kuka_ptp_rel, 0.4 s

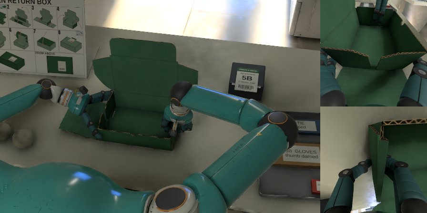R joints 100 61 -80 106 77 -65 -22, 536 -118 29, 19 16 -97, -6 99 15, 5, tips 0 -11 146, 12 11 147, -12 11 145. L joints 62 60 -43 86 131 -55 9, 536 114 39, 3 -91 -42, -100 -4 1, 126, tips 0 94 133, 12 -98 131, -12 -91 137. Torso joints 380. Base. Camera -245 -333 1061, 63 21 -75, 25 -97 -6

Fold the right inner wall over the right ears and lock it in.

R: GRIP(0.1)
L: SET_thumb({thumb_x 0.0, thumb_y -31.6, thumb_z 14.8})
L: SET_index({index_x 0.0, index_y 24.9, index_z 12.7})
L: SET_middle({middle_x 0.0, middle_y 15.0, middle_z 4.0})
